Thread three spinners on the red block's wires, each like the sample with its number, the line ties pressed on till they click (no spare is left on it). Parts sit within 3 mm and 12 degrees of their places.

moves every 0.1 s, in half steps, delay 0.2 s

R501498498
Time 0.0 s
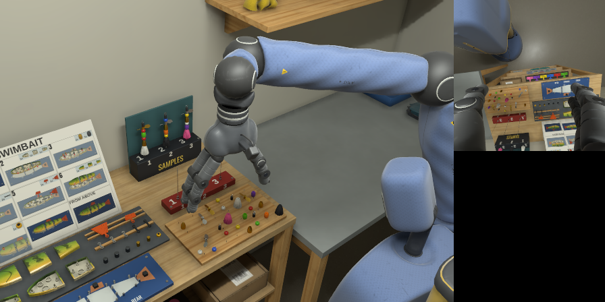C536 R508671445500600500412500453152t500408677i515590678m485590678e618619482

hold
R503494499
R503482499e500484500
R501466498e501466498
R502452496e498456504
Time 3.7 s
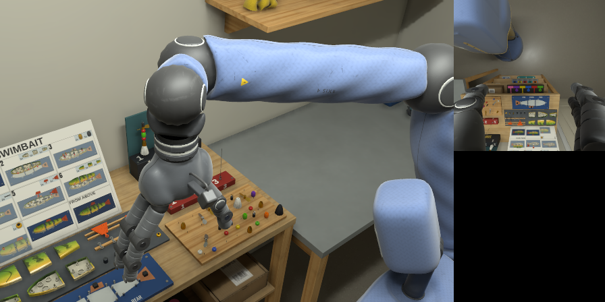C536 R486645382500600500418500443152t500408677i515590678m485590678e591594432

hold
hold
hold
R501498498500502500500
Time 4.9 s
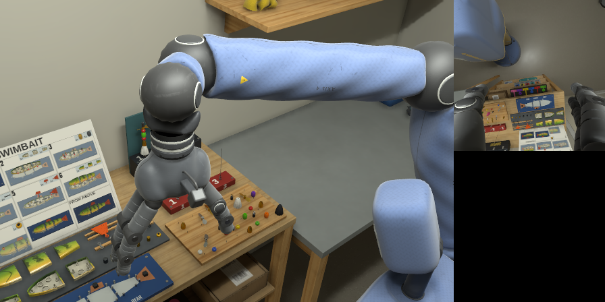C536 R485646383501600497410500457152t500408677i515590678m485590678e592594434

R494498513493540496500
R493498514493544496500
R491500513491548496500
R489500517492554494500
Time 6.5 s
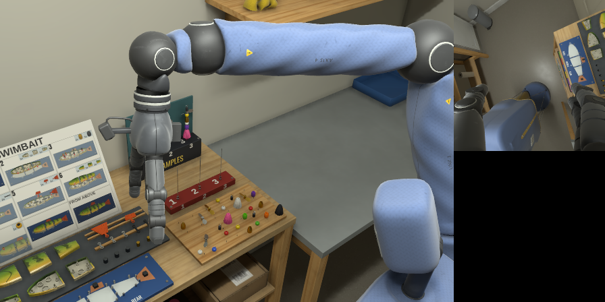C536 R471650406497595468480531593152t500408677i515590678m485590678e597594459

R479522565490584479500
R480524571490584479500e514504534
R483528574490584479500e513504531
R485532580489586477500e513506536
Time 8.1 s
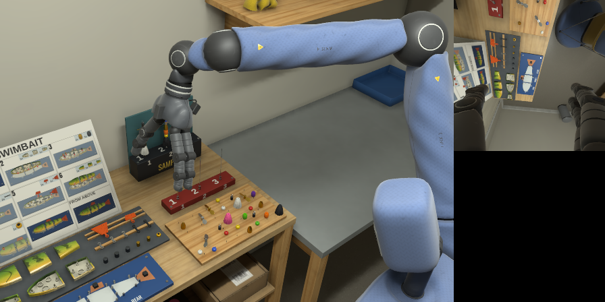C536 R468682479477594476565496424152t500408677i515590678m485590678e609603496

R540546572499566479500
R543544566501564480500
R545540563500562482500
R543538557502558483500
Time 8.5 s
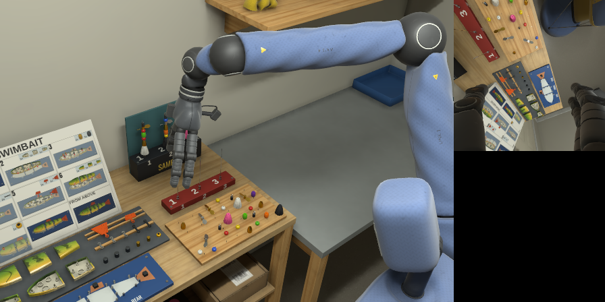C536 R477692496481597483516487402152t500408677i515590678m485590678e612606504

R545536554504554484500
R543532548504552484500
R543530544503548486500
R542528541504544487500
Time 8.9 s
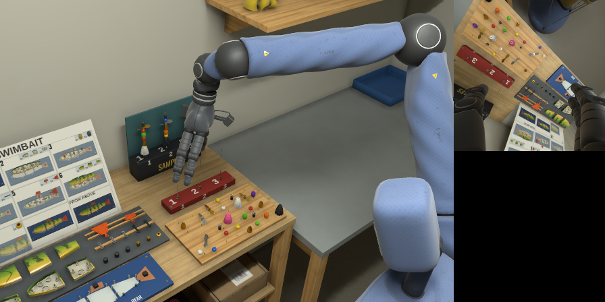C536 R487701509487599491472487405152t500408677i515590678m485590678e614609509

R540524536504538488500e501514521
R537520529503534490500
R533518528504532491500
R530516521504528491500
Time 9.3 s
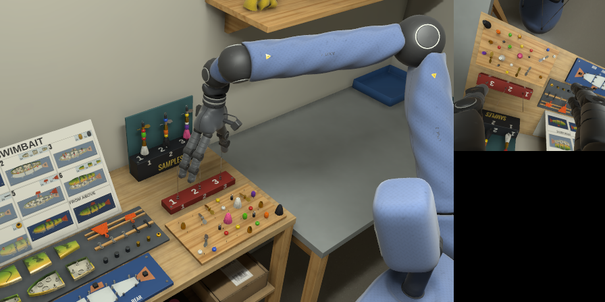C536 R495706518492600495445492417152t500408677i515590678m485590678e616611513

R526514515504524493500
R522510513504520493500
R516506513503514495500
R512504508502510496500e496508509
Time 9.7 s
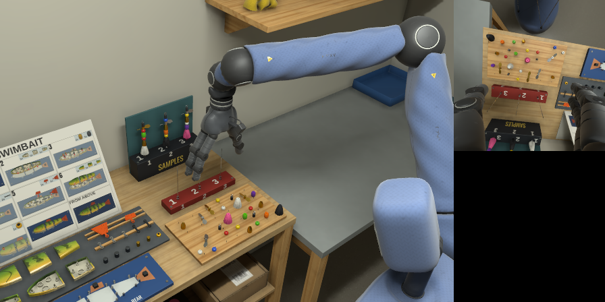C536 R503711524497600499427497432152t500408677i515590678m485590678e618613515

R507502504501506498500e497508510
R503500499501504498500e496504504
Re495502502
hold
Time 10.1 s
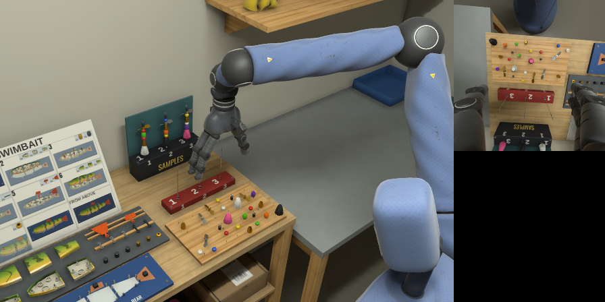C536 R505712526500600499422499437152t500408677i515590678m485590678e618614517

hold
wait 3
R498496495
hold
R500496496
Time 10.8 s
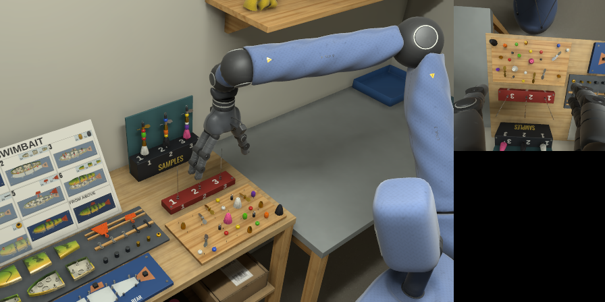C536 R505712526500600500422500437152t500408677i515590678m485590678e617614516

hold
hold
R499500497t500503500i500497500m500497500
R500502496502498501500t500512500i500489500m500489500
R502504496i500488500m500488500
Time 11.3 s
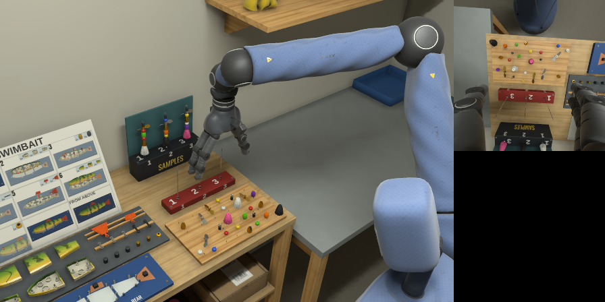C536 R505712526500600500422500437152t500408677i515590678m485590678e617613516

R504504497t500510499i500489499m500489499
R504508500t500508499i500490499m500490499
R506514501t500507500i500489500m500489500
R509518500t500506500i500488500m500488500
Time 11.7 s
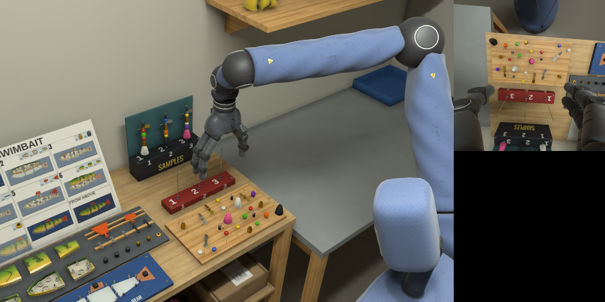C536 R505713526500600500423500437132t500422677i515576678m485576678e618614517

R509518500t500506500i500488500m500488500
R511520501t500507500i500488500m500488500
R511526501t500508500i500488500m500488500
R513530502t500509500i500488500m500488500
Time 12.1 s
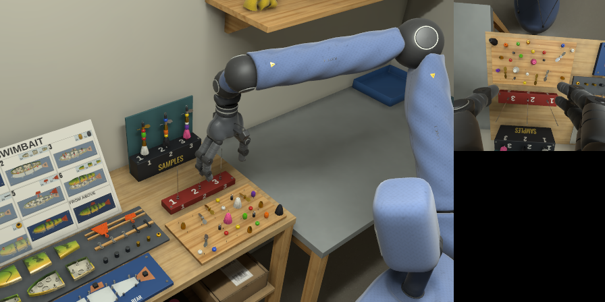C536 R507717526500600500423500437112t500429677i515563678m485563678e619615520

R513530504t500509500i500488500m500488500
R514530503t500509500i500488500m500488500e509512518
R514532503t500509500i500488500m500488500
R514532503t500509500i500488500m500488500
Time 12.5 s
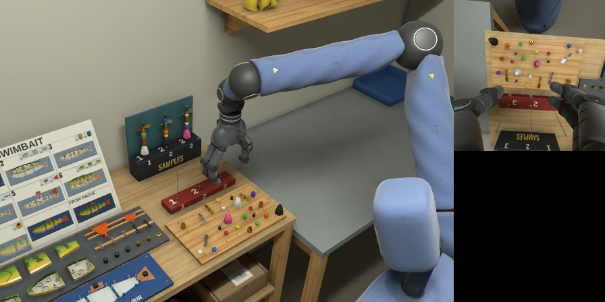C536 R510724528500600500423500437084t500440677i515547678m485547678e621619524

R515532505t500511500i500488500m500488500
R513532504t500512500i500488500m500488500
R514532503t500512500i500488500m500488500
R514530503t500512500i500495500m500495500
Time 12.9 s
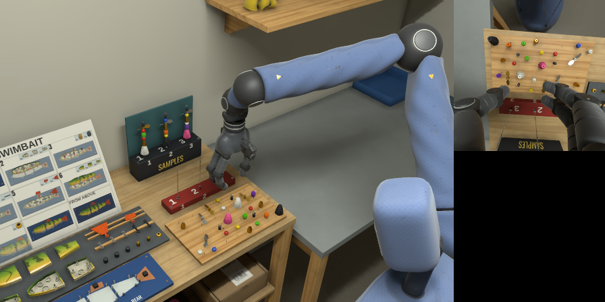C536 R513732529500600500423500437058t500452677i515533678m485533678e623621528

R514530503500502500500t500512500i500495500m500495500e508514515
R514532503t500512500
R513532504t500502499
R513530504t500509497i500491498m500491498
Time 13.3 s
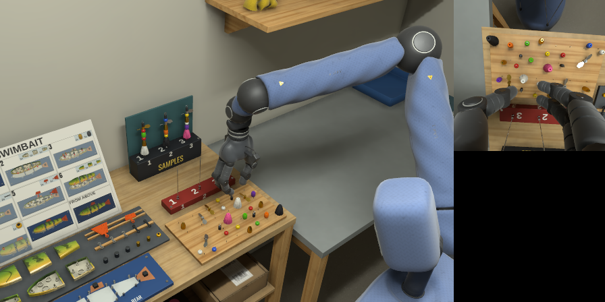C536 R517739530500600500422500437035t500467677i515524678m485524678e625625532

R514528503t500503500i500499500m500499500
R511522501t500510498i500494498m500494498
R509518500t500499502i500504501m500504501
R506514501t500500501i500503501m500503501
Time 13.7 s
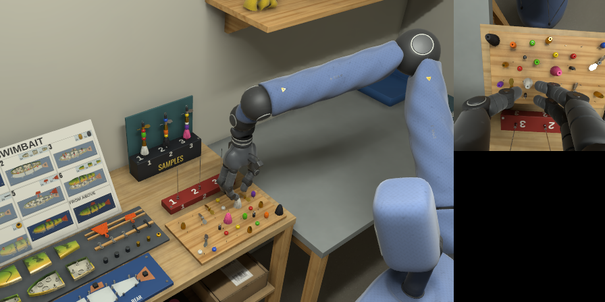C536 R520746532500600500422500437022t500475676i515519677m485519677e627628535

R504510500
R503506499
R503504499
hold
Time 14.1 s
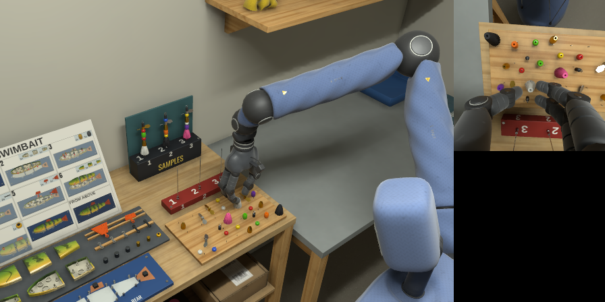C536 R521749533500600500422500437024t500475676i515522678m485522678e628630537

hold
hold
R499504497
R496512498e492504503
R498520499
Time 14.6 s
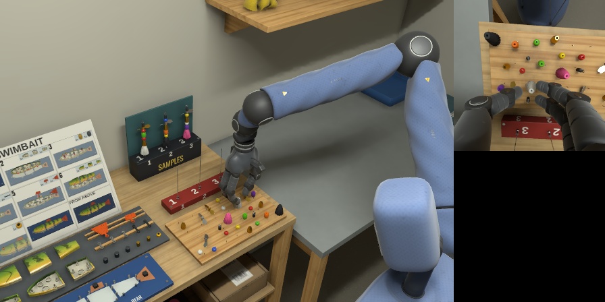C536 R521750533500600500422500437024t500476676i515522678m485522678e628630538

R499522497
R499518497
R499510497
R500504496
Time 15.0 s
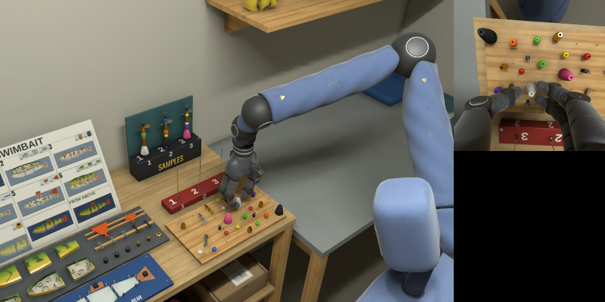C536 R521754533500600500422500437024t500476676i515522678m485522678e626632538

hold
hold
Rt500504500i500496500m500496500
Rt500505500i500495500m500495500
Rt500505500i500495500m500495500
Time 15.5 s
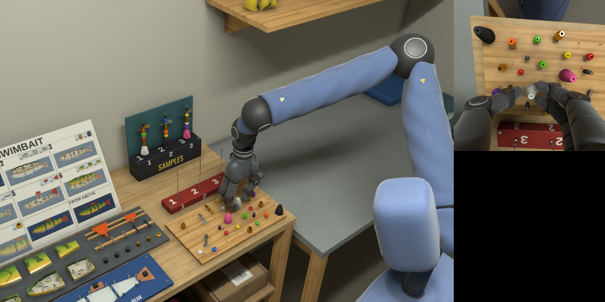C536 R521756533500600500422500437024t500476676i515522678m485522678e626633539

Rt500505500i500495500m500495500
Rt500505500i500495500m500495500
Rt500505500i500495500m500495500
Rt500499500i500494500m500499500
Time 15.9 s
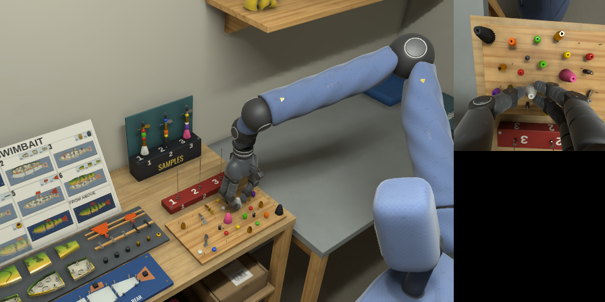C536 R521756533500600500422500437013t500481676i515517678m485517678e626633539

Rt500502499i500498499m500498499
Rt500506498i500497498m500495498
Rt500507497
Ri500497498
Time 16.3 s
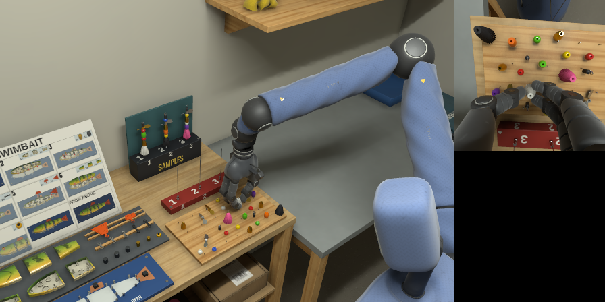C536 R521756533500600500422500437009t500482677i515513679m485515679e626633539

Rt500506498i500496498m500495498
Ri500495498
hold
hold
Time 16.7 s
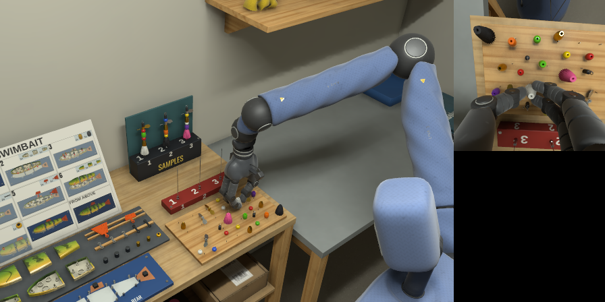C536 R521756533500600500422500437007t500484676i515514678m485514678e626633539

hold
Rt500506498m500494498
hold
hold
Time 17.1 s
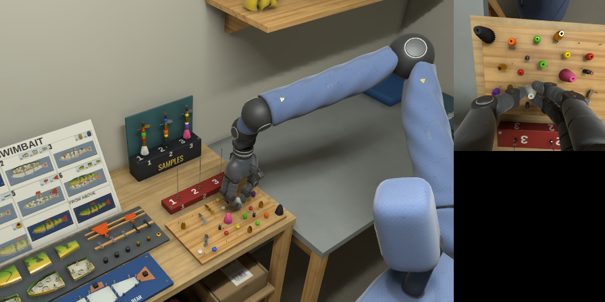C536 R521756533500600500422500437007t500484676i515514678m485514678e626633539

R499494497t500507498
R499488497
R499482497t500507497i500495498
R498476499
R483456498t500507497
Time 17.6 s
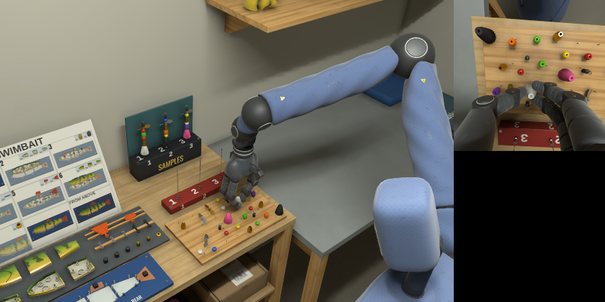C536 R521754533500600500422500437007t500484677i515514678m485514678e626632539

R462436499501502498500i500494498m500493497e475474470
R438424498501506498500e453470461
R420422498500508500500e437474460
R412426501500510500500
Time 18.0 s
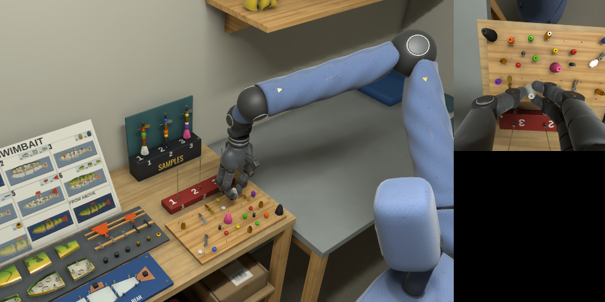C536 R517746533500600500422500438007t500484676i515514678m485514678e624629535

R412426501502512501500
R412426501502514501500
R412428501502514501500e418486445
R408440501502512501500
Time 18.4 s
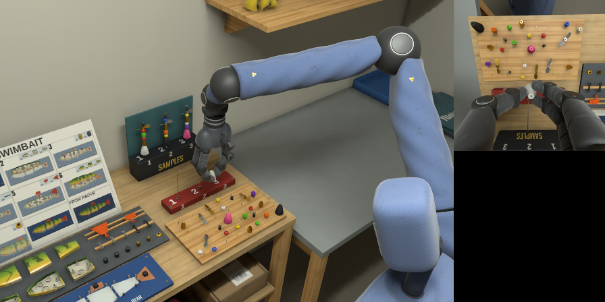C536 R497728534500600500417500445007t500484676i515513678m485514678e610623526

R409456499502510501500
R427480499502510501500
R453498501502508501500
R478504500
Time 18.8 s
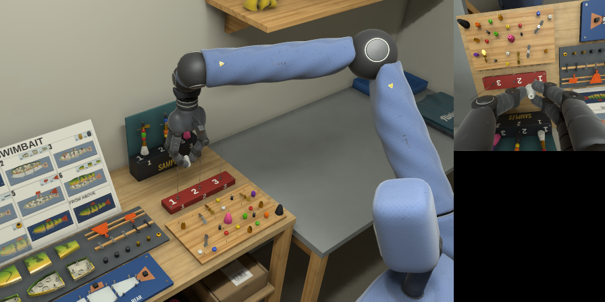C536 R478717534500600500412500452007t500484676i515513678m485514678e592621515

hold
hold
hold
hold
